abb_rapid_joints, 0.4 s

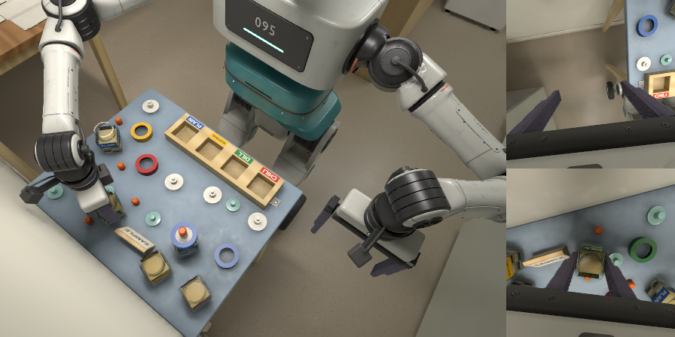R joints 87 20 -96 68 -90 82 -110, 559 -118 49, 0 0 -100, -37 -93 0, 54. L joints 48 77 -28 123 -86 112 -138, 340 370 183, 0 0 -100, 1 -100 0, 128. Torso joints 343. Base. Camera 608 272 800, -42 -22 -88, -60 79 9
T_ROB_R: MoveAbsJ [86.5,19.9,-95.6,68.4,-90.5,82.4,-109.9], vmax, fine, tool0;
T_ROB_R: g_MoveTo 53.7;
T_ROB_L: MoveAbsJ [47.8,76.9,-27.8,123.1,-86.1,112.0,-137.7], vmax, fine, tool0;
T_ROB_L: g_MoveTo 128.0;
Set_torso [343.5];
Set_base [0.0,0.0,0.0];

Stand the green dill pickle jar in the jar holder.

T_ROB_R: MoveAbsJ [90.8,21.1,-93.8,72.8,-88.2,86.9,-107.9], vmax, fine, tool0;
T_ROB_R: g_MoveTo 45.1;
T_ROB_L: MoveAbsJ [47.8,77.0,-27.8,123.1,-86.0,111.9,-137.7], vmax, fine, tool0;
